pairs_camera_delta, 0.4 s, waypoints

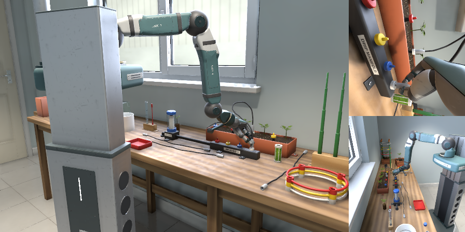R 343 115 1195, 58 80 -18, 60 -27 76, 1, tips 14 35 123, 16 57 126, 7 45 62. Base. Camera 459, -2 -98 -22

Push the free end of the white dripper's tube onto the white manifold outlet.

position x=+0 y=+0 z=+0 rotation rx=-0.3 ry=-0.4 rz=+0.1 grip=-1 thumb thumb_x=+0 thumb_y=-1 thumb_z=+0 index index_x=+0 index_y=+1 index_z=+0 middle middle_x=+0 middle_y=+0 middle_z=+0 | base forward=+0 left=+0 turn_left=+0.0
